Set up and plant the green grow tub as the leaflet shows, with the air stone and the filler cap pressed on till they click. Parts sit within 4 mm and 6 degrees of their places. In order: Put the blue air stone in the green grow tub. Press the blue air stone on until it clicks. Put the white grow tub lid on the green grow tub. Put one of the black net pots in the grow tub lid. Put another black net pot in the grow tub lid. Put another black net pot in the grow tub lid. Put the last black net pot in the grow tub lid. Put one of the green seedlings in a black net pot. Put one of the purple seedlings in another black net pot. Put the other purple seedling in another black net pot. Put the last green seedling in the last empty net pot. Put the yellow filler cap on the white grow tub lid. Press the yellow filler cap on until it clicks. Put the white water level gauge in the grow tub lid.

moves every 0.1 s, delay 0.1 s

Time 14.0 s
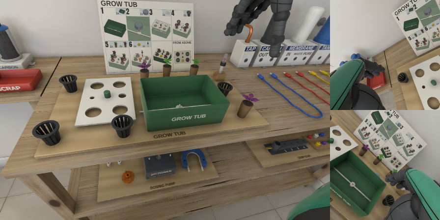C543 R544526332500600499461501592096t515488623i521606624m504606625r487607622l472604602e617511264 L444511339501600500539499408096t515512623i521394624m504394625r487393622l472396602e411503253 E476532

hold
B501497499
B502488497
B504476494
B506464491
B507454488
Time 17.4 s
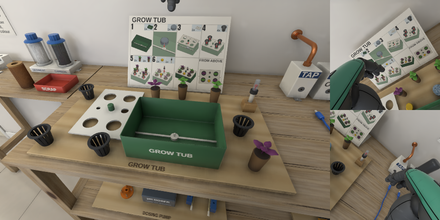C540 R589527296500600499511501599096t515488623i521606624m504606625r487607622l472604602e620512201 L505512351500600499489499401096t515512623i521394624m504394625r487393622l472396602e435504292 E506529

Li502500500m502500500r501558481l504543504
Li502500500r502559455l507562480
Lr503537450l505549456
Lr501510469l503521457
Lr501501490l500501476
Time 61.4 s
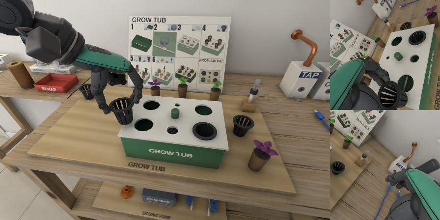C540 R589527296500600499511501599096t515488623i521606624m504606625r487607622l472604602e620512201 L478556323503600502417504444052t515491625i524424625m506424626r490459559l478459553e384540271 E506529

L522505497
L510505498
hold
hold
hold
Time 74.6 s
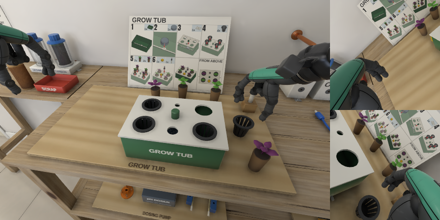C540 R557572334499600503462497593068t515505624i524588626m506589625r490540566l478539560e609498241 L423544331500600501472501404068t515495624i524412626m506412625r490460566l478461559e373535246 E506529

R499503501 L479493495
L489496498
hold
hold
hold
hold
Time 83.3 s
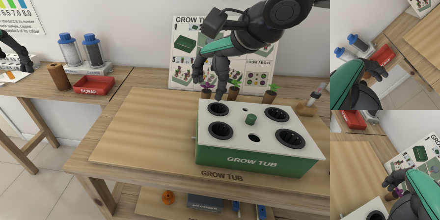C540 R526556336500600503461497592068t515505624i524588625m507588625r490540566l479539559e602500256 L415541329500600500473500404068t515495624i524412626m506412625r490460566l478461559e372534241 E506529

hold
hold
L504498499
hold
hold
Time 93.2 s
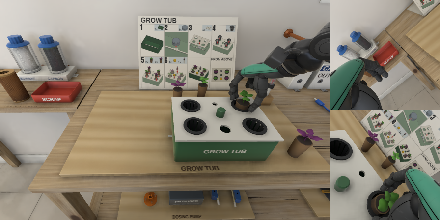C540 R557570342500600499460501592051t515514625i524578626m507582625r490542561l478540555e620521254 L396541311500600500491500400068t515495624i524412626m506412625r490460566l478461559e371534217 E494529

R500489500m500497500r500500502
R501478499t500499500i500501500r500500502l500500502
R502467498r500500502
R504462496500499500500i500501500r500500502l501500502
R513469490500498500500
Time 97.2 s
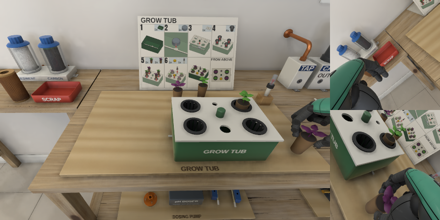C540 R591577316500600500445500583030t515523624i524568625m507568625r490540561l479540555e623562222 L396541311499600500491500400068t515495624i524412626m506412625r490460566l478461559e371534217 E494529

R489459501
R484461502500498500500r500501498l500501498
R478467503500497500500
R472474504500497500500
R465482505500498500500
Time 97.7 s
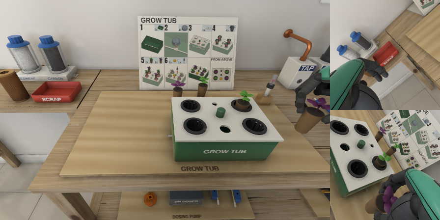C540 R584559317500600500442500581030t515523624i524568625m507568625r490541558l478541552e626551231 L396541311499600500491500400068t515495624i524412626m506412625r490460566l478461559e371534217 E494529

R460489505500498500500
R456495506500497500500
R456499506
R467506504500499501500
R481510502501499501500
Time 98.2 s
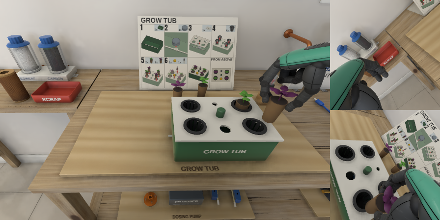C540 R561554321502600499439502579030t515523624i524568625m507568625r490541557l478541552e626534240 L396541311499600500491500400068t515495624i524412626m506412625r490460566l478461559e371534217 E494529

R492508501
hold
hold
hold
R500504501499500501500
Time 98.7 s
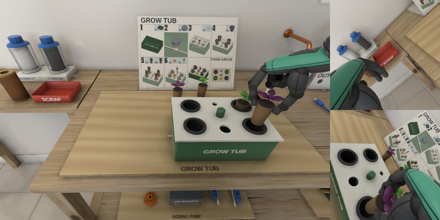C540 R558557321501600500438500578030t515523624i524568625m507568625r490541557l478541552e626531241 L396541311499600500491500400068t515495624i524412626m506412625r490460566l478461559e371534217 E494529

R499509501498500502500
R500514501
R500516500
R500518499
R500519499
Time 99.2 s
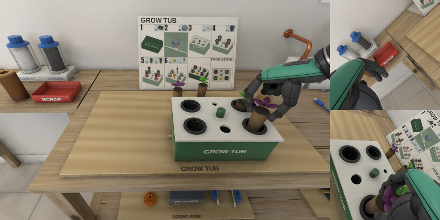C540 R558563321499600498438501578030t515523624i524568625m507568625r490541557l478541552e626533241 L396541311499600500491500400068t515495624i524412626m506412625r490460566l478461559e371534217 E494529

R500516500
R500511500t500506499i499496499r500501500
R500507500t500502500i500499500m500499500
R500504500t500499500i500501500m500501500r500499500
Rt500499500i500501500m500502500r500499500
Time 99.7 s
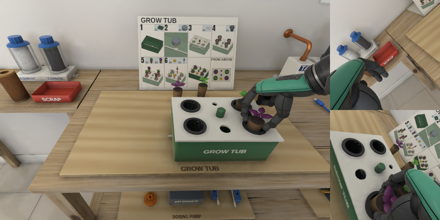C540 R558570321499600498438501578031t515522624i524568625m507568625r490542557l478541552e626536240 L396541311499600500491500400068t515495624i524412626m506412625r490460566l478461559e371534217 E494529

Rt500498500i500502500m500502500
Rt500498500i500503500m500503500
Rt500494500i500507500m500506500r500500501l500499501
Rt500492500i500508500m500508500r500500503l501498503
Rt500495500r500499504l501498503
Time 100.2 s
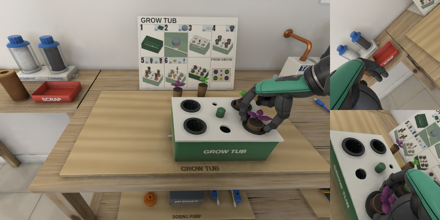C540 R558570321499600498438501578042t515518624i524575626m507574625r490541558l478541552e626536240 L396541311499600500491500400068t515495624i524412626m506412625r490460566l478461559e371534217 E494529

Rl500499505
R500498500r500500502
R500490500r500500502l500500503
R500478500t500499500i500502500m500502500r500500502
R499466501r500500502l501500502
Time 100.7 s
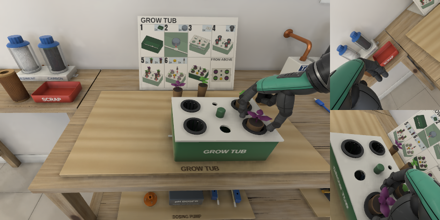C540 R558567321499600498438501578050t515514624i524579626m507579625r490540563l478539558e626536240 L396541311499600500491500400068t515495624i524412626m506412625r490460566l478461559e371534217 E494529

R495459505r500500502
R487469515r500500502e491468519
R478485527e486464526
R471501536e480464533
R467508540e475467536
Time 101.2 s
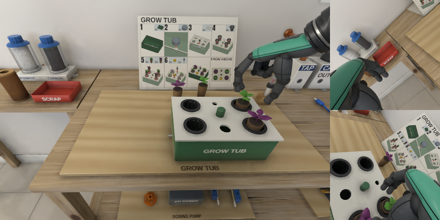C540 R551553330499600498438501578052t515513624i524580626m507581625r490540565l479539560e622522248 L396541311499600500491500400068t515495624i524412626m506412625r490460566l478461559e371534217 E494529

R466514541501500500500
R466515542
R466514542
R466514542
R467514542
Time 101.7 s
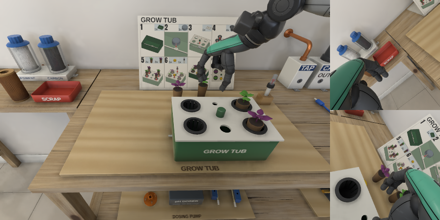C540 R533560352500600498438502578052t515513624i524580626m507581625r490540566l479539560e606507269 L396541311499600500491500400068t515495624i524412626m506412625r490460566l478461559e371534217 E494529

R467515541502500500500
R468514540
R470513538e465521530
R476509530502500501500e479536527
R486508520e490546520
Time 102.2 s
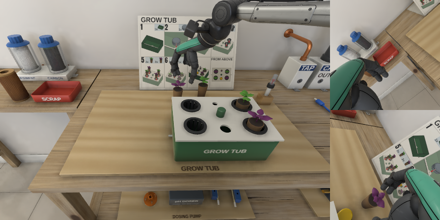C540 R516567373500600499437501578052t515513624i524580626m507581625r490540566l479539560e585511287 L396541311499600500491500400068t515495624i524412626m506412625r490460566l478461559e371534217 E494529

R497504510e499535510
Re501516504
hold
R500500500
hold
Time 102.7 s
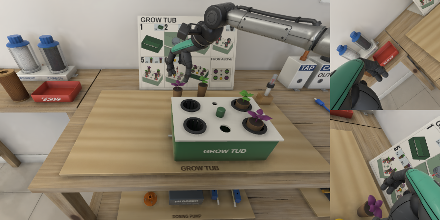C540 R514568377500600500437500578052t515513624i524580626m507581625r490540566l479539560e582524293 L396541311499600500491500400068t515495624i524412626m506412625r490460566l478461559e371534217 E494529

R500502500
R500509499
R501517500500501500500e501502500
R501524500e500501501
R501526500t500502500i499497500m499498500
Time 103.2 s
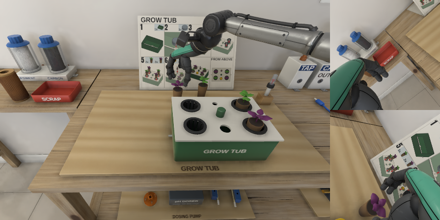C540 R514574377500600500438500578052t515513624i524580626m507581625r490540566l479539560e583525293 L396541311500600500491500400068t515495624i524412626m506412625r490460566l478461559e371534217 E494529

R501523499t500505500i499495500m499495500e501502500
R501517499i500495500m500495500e499497500
R500508499t500505500i500495500m500495500e499498500
Rt500504500i500495500m500495500
Rt500504500i500495500m500495500
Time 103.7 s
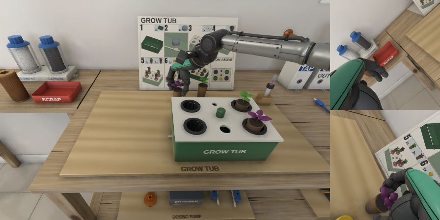C540 R514583377500600500438500578042t515518624i524575626m506575625r490540566l479539560e582525293 L396541311500600500491500400068t515495624i524412626m506412625r490460566l478461559e371534217 E494529

R500500500t500504500i500495500m500495500
Rt500504500i500494500m500495500
Rt500504500i500494500m500495500
Rt501500500i500499500m500495500
Rt501505499i500498499m500499499l500500499
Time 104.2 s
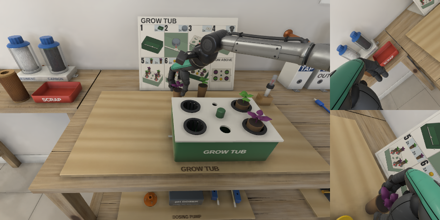C540 R514583377500600500438500578031t515522625i524568626m506568625r490540566l479539560e583526293 L396541312500600500491500400068t515495624i524412626m506412625r490460566l478461559e371534217 E494529

Rt501509498i499497499m500499499r500500498l500500497
Rm500500499r500500497
Ri499496499m500498499l501500497
Rt500507499i500495499m500497499r500500497l501501498
R500495500r500500497l500501498
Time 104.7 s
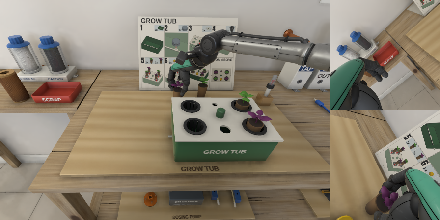C540 R514583377500600500438500578030t515523624i524568626m506568625r491540563l479539556e583526293 L396541312500600500491500400068t515495624i524412626m506412625r490460566l478461559e371534217 E494529

R500487500e500498500
R499477498r500501498l500500498
R501467494500500499500l500501498e502482495
R502460487r499501498
R503460480t500508499r499501498l500501499
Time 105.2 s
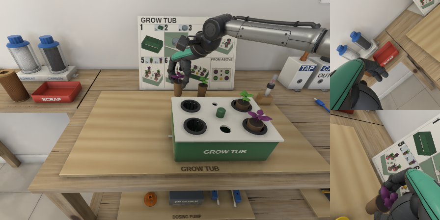C540 R514574376500600500438500579030t515523624i524568626m506568625r491541559l479540554e583522292 L396541311500600500491500400068t515495624i524412626m506412625r490460566l478461559e371534217 E494529

R504464473
R506467467
R507472461
R508477455
R508485454
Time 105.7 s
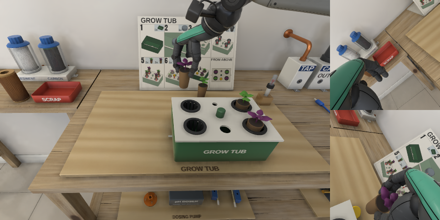C540 R517555358500600501438499579029t514523625i524568626m506568625r490541558l478541553e593512283 L396541311500600500491500400068t515495624i524412626m506412625r490460566l478461559e371534217 E494529

R507495459
R505506470e517505487
R503514483t502508498i499495499r500501499
R501515492
R500508497
